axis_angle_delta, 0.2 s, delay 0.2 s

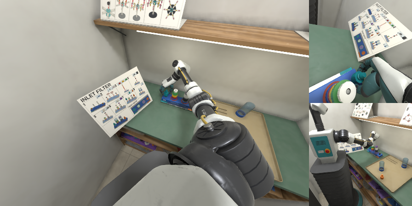R 463 -497 77, 0 0 -100, 46 89 0, 37, tips 15 21 124, 24 73 125, 6 73 125, -10 41 65, -21 39 59. Base. Head -38 50. Camera 59 -54 669, 49 -39 -78, -62 -79 1

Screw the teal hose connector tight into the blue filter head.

position: 0.0 0.1 0.1; rotation: 0.00 0.01 1.00 11.6; gripper: 3.7; thumb: 0.0 0.0 0.0; index: 0.0 0.0 0.0; middle: 0.0 -0.1 0.0; ring: 0.0 -0.1 0.1; little: 0.0 0.0 0.1
base: 0.0 0.0 0.0
